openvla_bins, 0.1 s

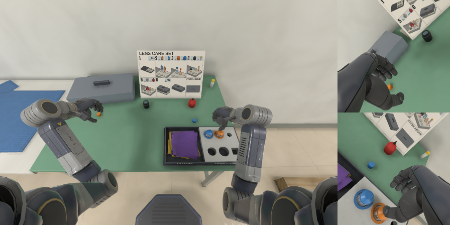R 249 56 661, 0 63 78, -21 -76 61, 43, tips 15 18 125, 21 75 126, 4 76 125, -12 76 122, -28 78 109. L -339 12 622, 2 51 86, -17 85 -50, 40, tips 15 -19 124, 21 -74 125, 4 -74 125, -12 -75 122, -28 -77 109. Base. Head 0 52. Camera 1498, 0 -62 -78

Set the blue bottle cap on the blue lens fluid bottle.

121 122 132 128 128 128 111 128 128 128 128 128 128 128 128 128 128 128 128 128 128 128 128 128 128 128 128 128 105 128 128 128 128 128 128 128 128 128 128 128 128 128 128 128 128 128 128 128 128
